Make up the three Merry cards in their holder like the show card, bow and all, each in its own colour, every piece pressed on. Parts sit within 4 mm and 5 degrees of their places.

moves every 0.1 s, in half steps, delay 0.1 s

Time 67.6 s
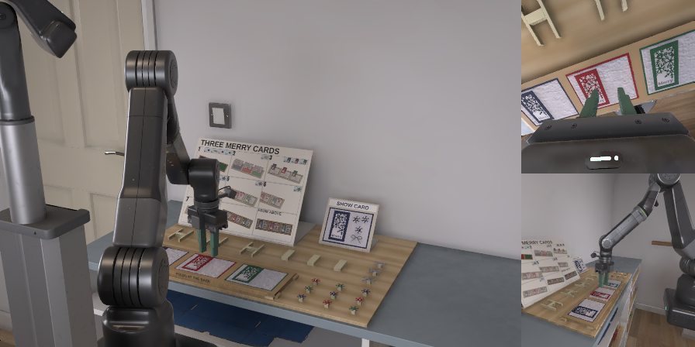C517 R462673622500600500575500434034e439541571

R593496451500514500500
R594498452502514499500
R594500450500514497500
R594500450499514498500
R593502451499514498500
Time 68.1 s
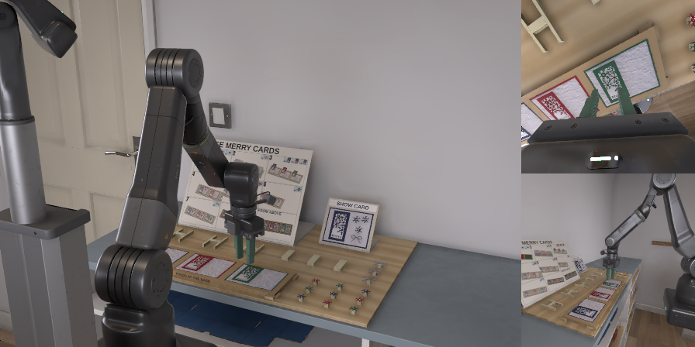C517 R488672609500600500566500425034e452540565

R594504452499514498500
R594506452499514498500
R593506451500514500500
R593508451502512499500
R593510451500512497500
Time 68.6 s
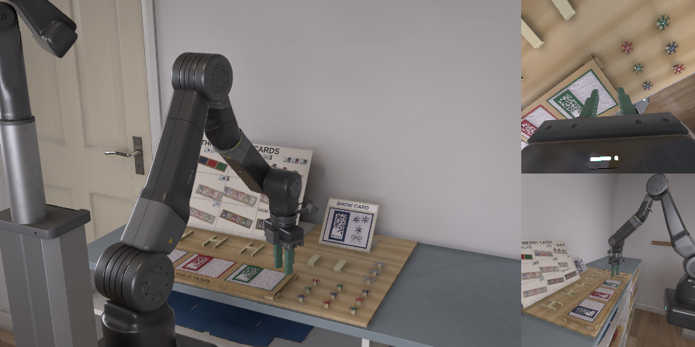C517 R516674595499600500554501416034e470543561

R593510451499514498500
R591512452499514498500
R581512459499514498500
R565510465500514500500
R544506475502510499500
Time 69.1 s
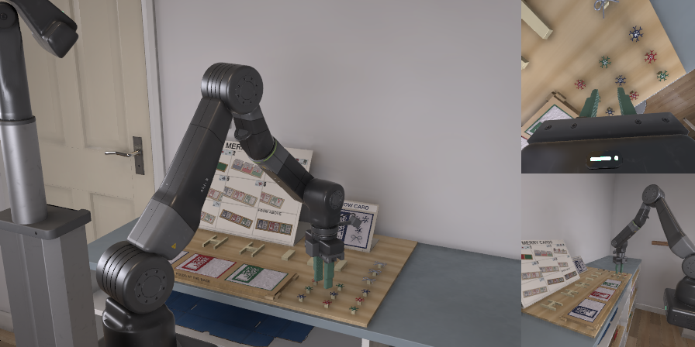C517 R539678584499600500543500410034e485549558

R528504483500508497500
R512502492
hold
hold
hold
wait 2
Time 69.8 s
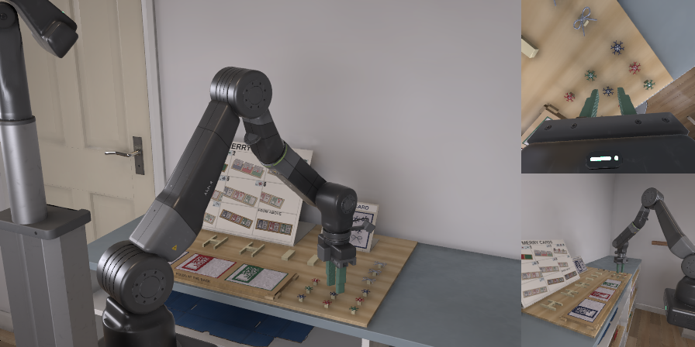C517 R543679582500600500540500408034e487550558

R496498501
hold
hold
hold
R496510498
R497518497500502500500
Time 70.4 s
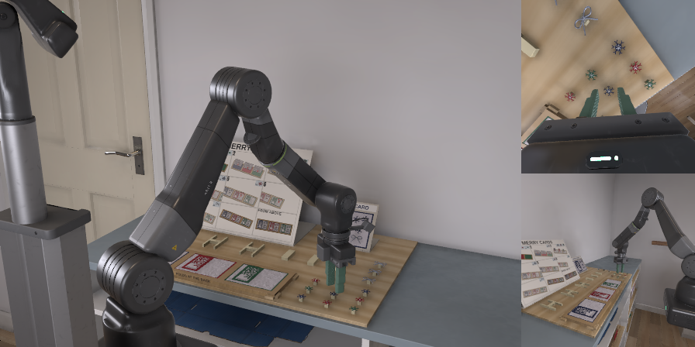C517 R542679582500600500540500408034e487550558

R497518497
R499512498
R497506500
hold
hold
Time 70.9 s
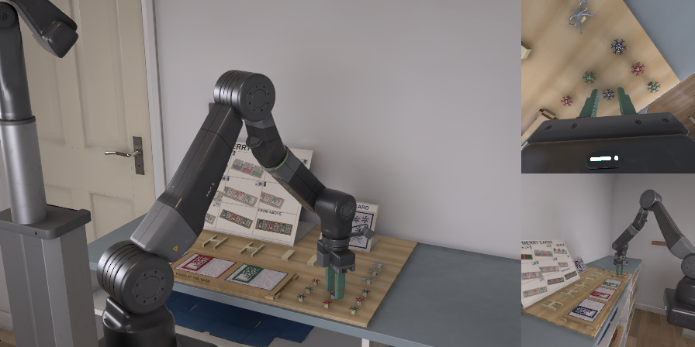C517 R542683582500600500539500408034e489552559

R499498498500500500485
hold
hold
hold
R497494500
R497484500
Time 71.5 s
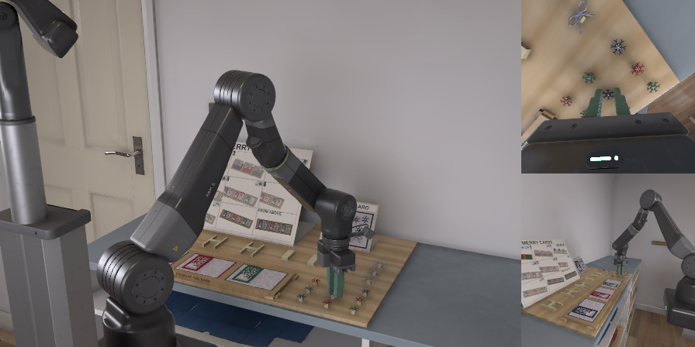C517 R542683582500600500539500408021e489552559

R487476506
R469476516500504500500
R447478528500508500500
R426480540500508500500
R412482548500508500500
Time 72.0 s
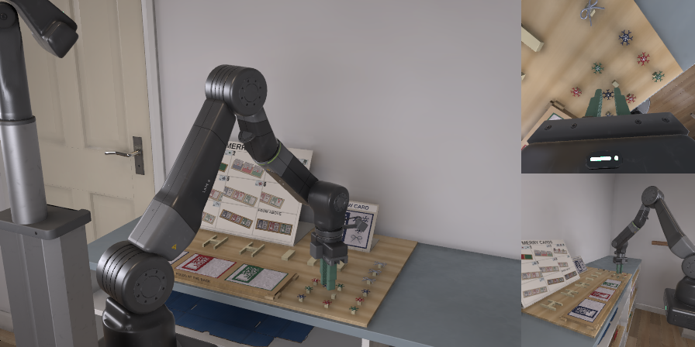C517 R537678585500600500536500407021e483548559

R407486552500508500500
R407486552500506500500
R409488551501506502500
R409490551501508502500
R409492551501508502500
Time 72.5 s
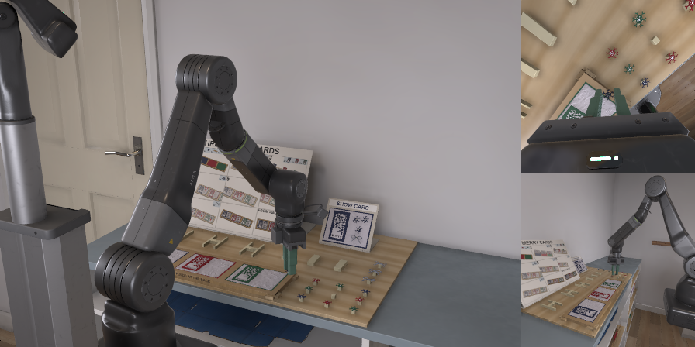C517 R510674600500600500529500404021e465543564

R407492552500506500500
R409494551500506500500
R409498551501508502500
R409500551501508502500
R409500551501508502500
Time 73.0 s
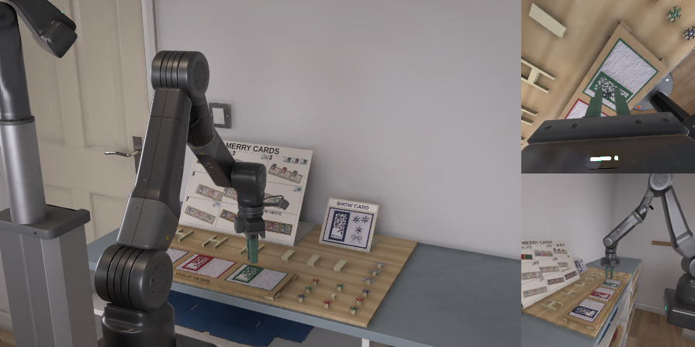C517 R488673613500600500523499403021e453541568

R409502551501506502500
R409504551501506502500
R409506551500508500500
R410506552500508500500
R412508551501508502500
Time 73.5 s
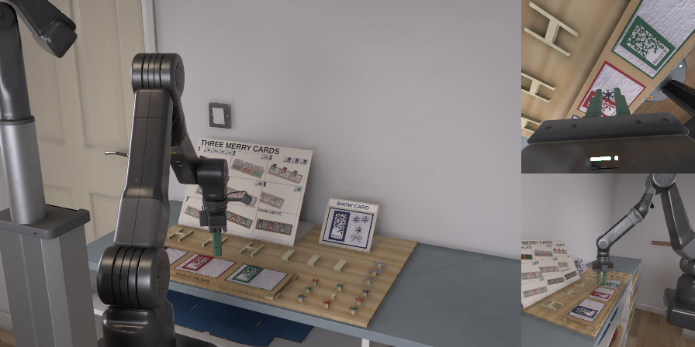C517 R461674629501600499516499401021e438544575

R410510549501506502500
R410512549501506502500
R416512547501508502500
R426512540501508502500
R444510530500506500500
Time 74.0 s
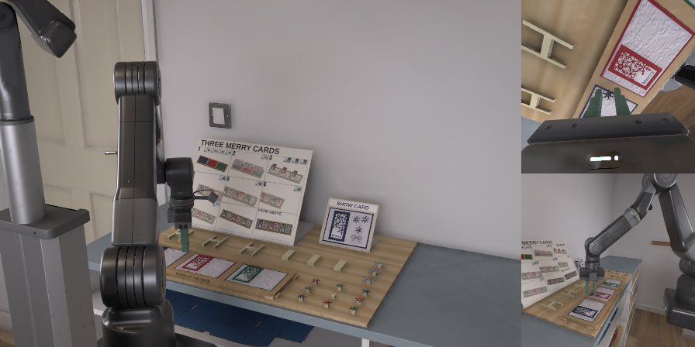C517 R439677641500600500510500400021e428549581

R463506519500504500500
R481502509
R494500502501502502500
hold
hold
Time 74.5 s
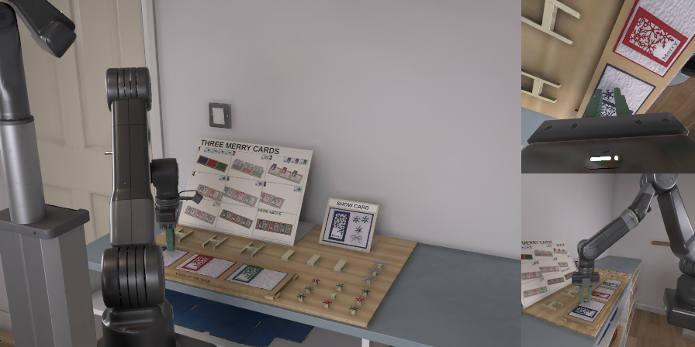C517 R430679647500600500506500400021e423552585

hold
R502498496
hold
R503498495
R505498493
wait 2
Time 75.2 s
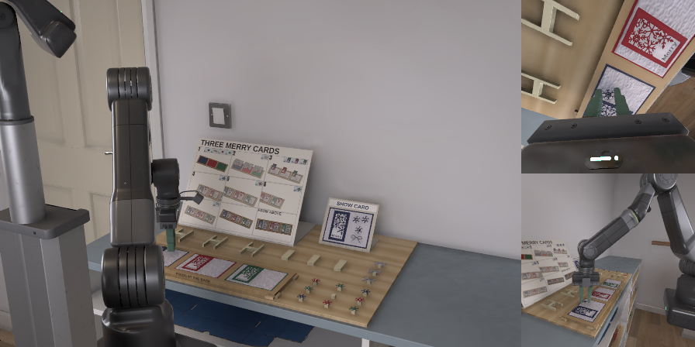C517 R431679646500600500506500400021e423552584

hold
R500506497
R500512497
R500512497
R500506497500500500504
R500502497
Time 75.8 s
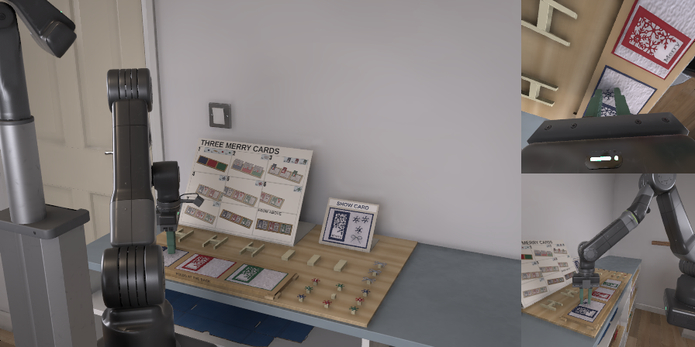C517 R431682646500600500506500400021e423553586

hold
hold
hold
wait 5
R502498499
hold
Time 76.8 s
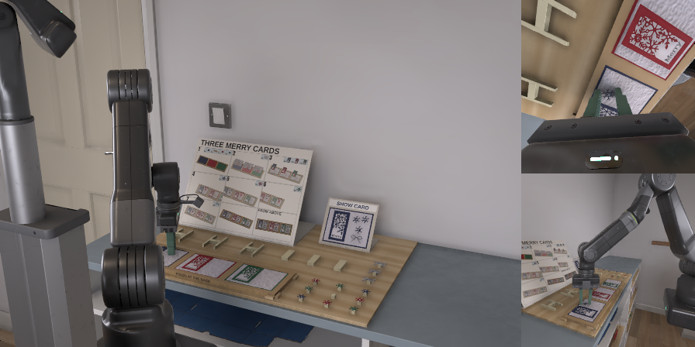C517 R431682646500600500506500400025e423553586

hold
R500498497
hold
hold
R500492497
R500484497500500500475
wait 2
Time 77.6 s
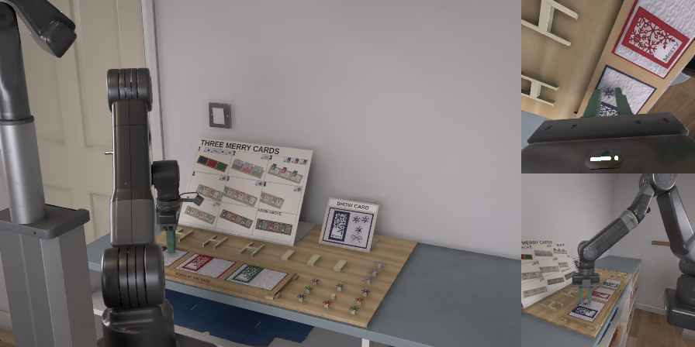C517 R431680646500600500506500400025e423552585

hold
hold
hold
R500498497
R497502497
R496506495
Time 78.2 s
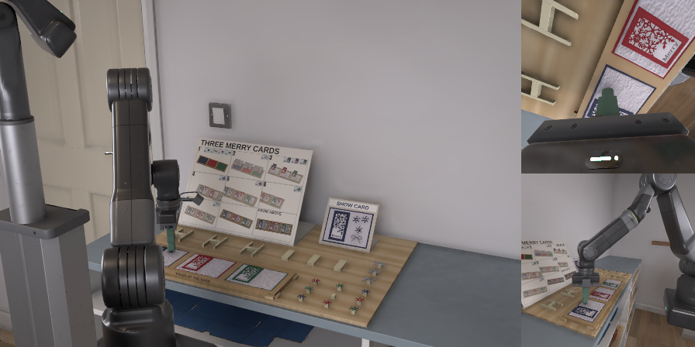C517 R431680646500600499506499400000e423552585

R496508495
R499504496
R500502497
hold
hold
R500492497
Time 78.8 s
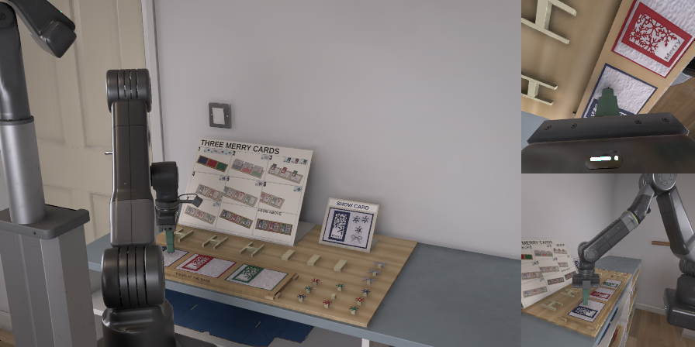C517 R430681646500600500506500400000e423553586

R505484496500500500534
R521478487501494502500
R543480479501488502500
R569480466500486500500
R588482458500486500500
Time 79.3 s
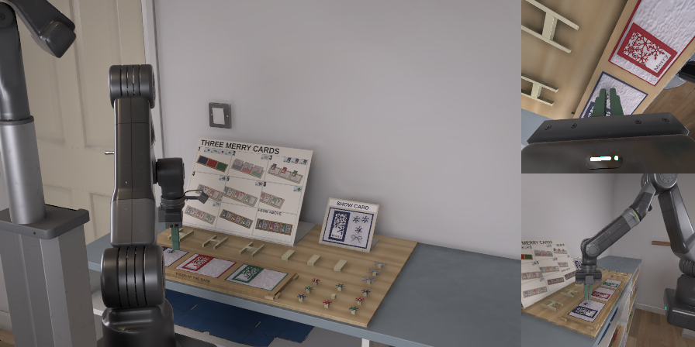C517 R436678643500600500511500401017e425550583

R598484451500486500500
R598486451500486500500
R598488451500486497500
R598490451500488497500
R598490451500488500500
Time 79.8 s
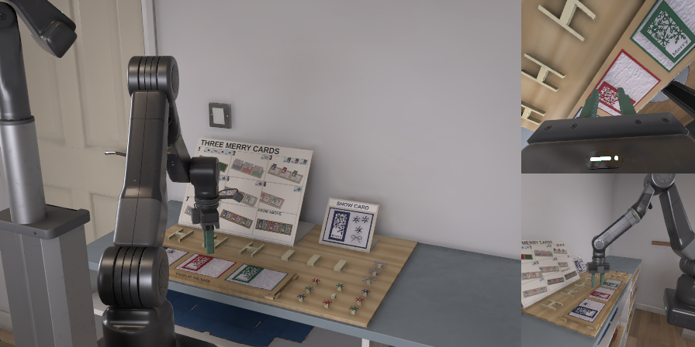C517 R465674630500600500525500403034e441544575

R598492451500486500500
R598494451499486498500
R598494451499486498500
R597496453500486500500
R598498454502486499500
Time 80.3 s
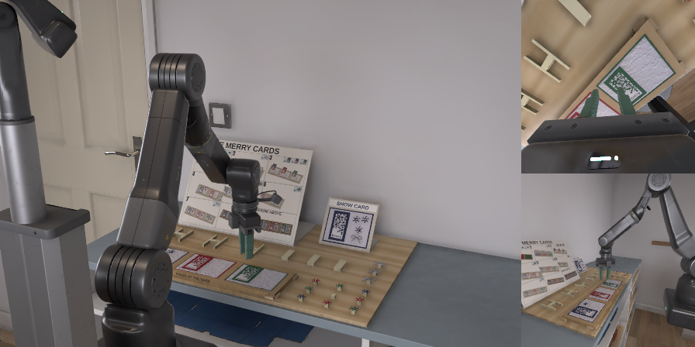C517 R491672617499600500538500407034e456543569

R600500453500486497500
R598500451499486498500
R595502451499486498500
R597504453500486500500
R597504453500488500500
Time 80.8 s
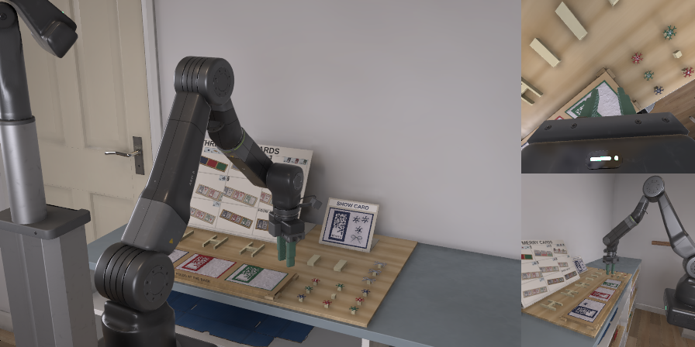C517 R518673605499600500550500413034e470546565

R597506453499488498500
R597508453500486497500
R597510453500486497500
R597510453499486498500
R594512455500486500500
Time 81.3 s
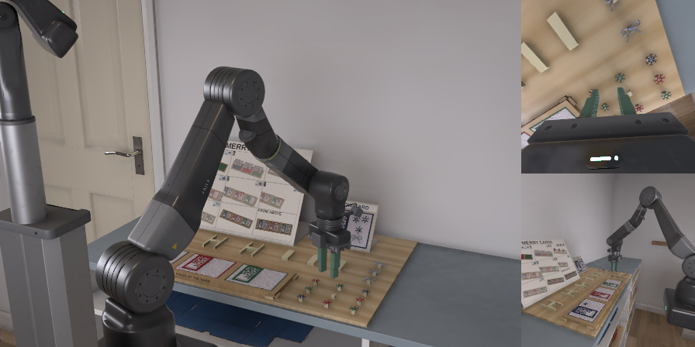C517 R542675593500600500559500419034e483550562

R582512460500486500500
R569510466499488498500
R547506475500490497500
R528504483502492499500
R512502492
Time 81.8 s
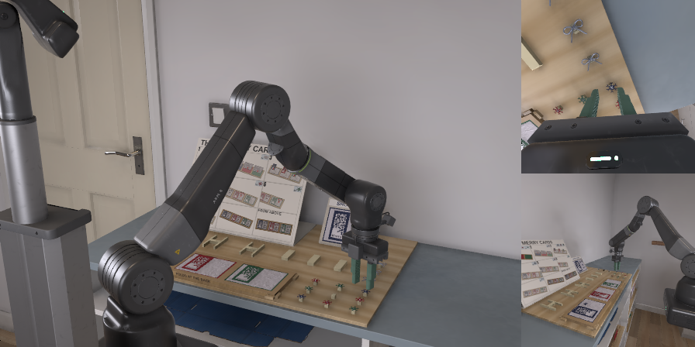C517 R562679584500600500569501427034e497558559

hold
R497498500499500498500
hold
hold
hold
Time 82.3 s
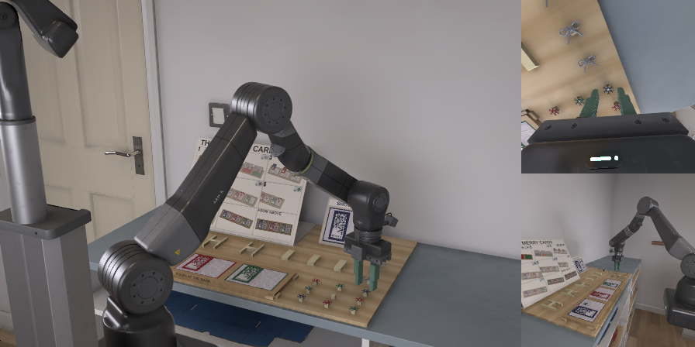C517 R562679584500600500569500428034e498558559

hold
R496498501
hold
R496498501
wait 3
R499508498
R500518497500502500500
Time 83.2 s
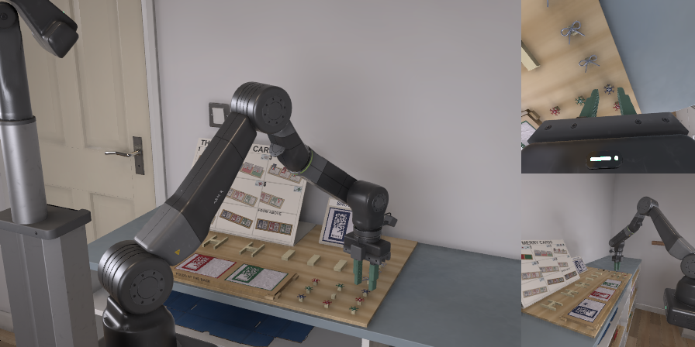C517 R562679584500600500569500427034e497558559

R500518497
R500512500
R497506500
hold
hold
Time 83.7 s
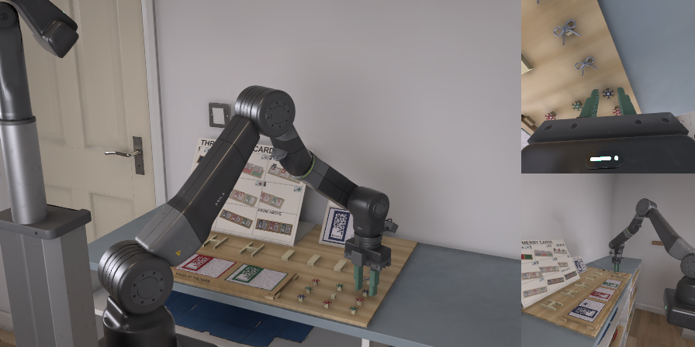C517 R562683584500600500568500427034e499560560

R497496500500500500486
hold
hold
hold
hold
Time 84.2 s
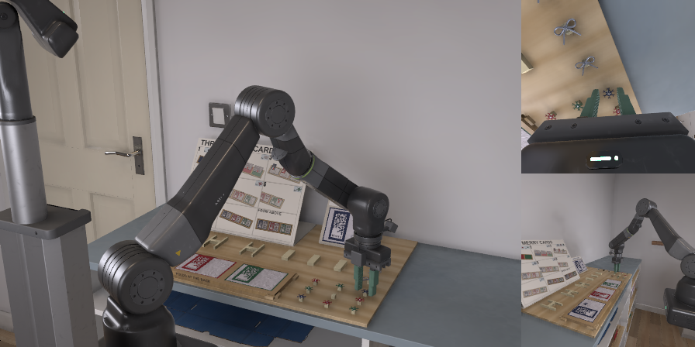C517 R562683584500600500568500427022e499560560

hold
hold
R499490498
R494480500
R477474510500506500500
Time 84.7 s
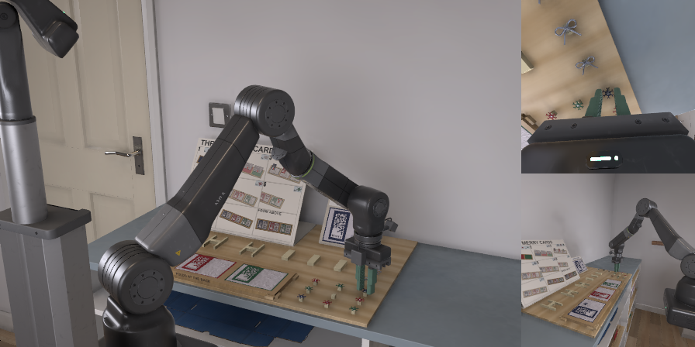C517 R562682584500600500568500427022e499560560

R455476521500512500500
R428480533500514500500
R408482541500516500500
R398482547500516500500
R396484548500514500500
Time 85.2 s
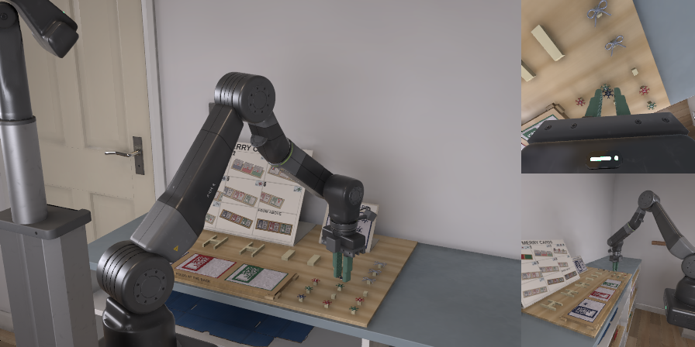C517 R543676594500600500558500419022e485551562

R396488548500514500500
R396490548500514500500
R396490548501514502500
R395492547501514502500
R398494547500516500500
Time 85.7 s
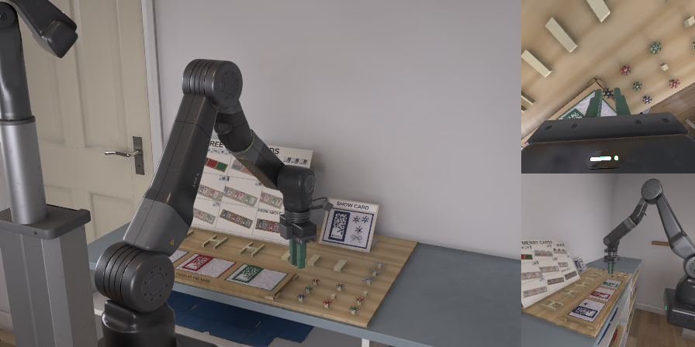C517 R515673607500600500547500412022e468545566

R398496547500516500500
R398498547501514502500
R398498547501514502500
R398500547501514502500
R396502548501514502500
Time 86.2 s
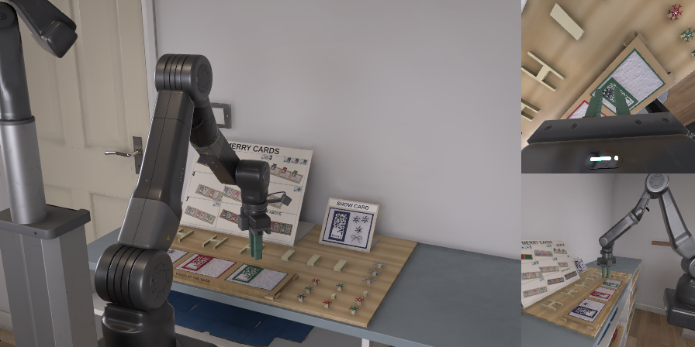C517 R490673619500600500535499406022e456544570

R398506547500514500500
R398508547500514500500
R398508547501516502500
R398508547501516502500
R398510547501514502500
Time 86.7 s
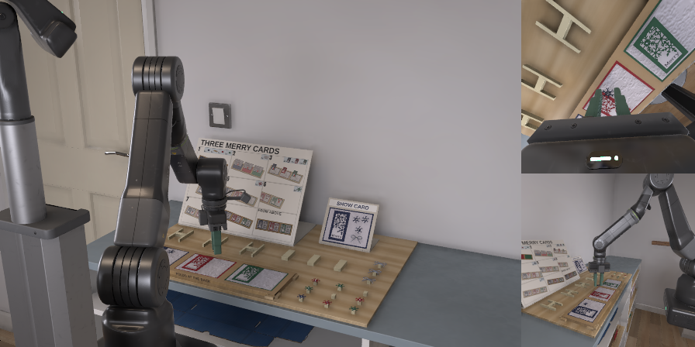C517 R462675632500600500521500402022e441545576

R400512547501514502500
R412512539501514502500
R427512532500514500500
R449508523501512502500
R468506512501508502500
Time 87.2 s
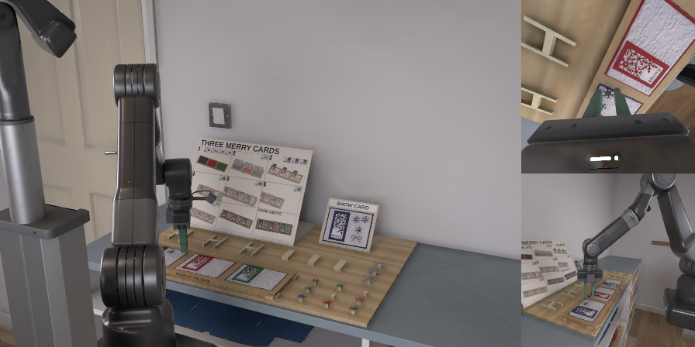C517 R439679643501600499508499400022e428550582

R487502503
hold
hold
hold
R500498497
R502498496
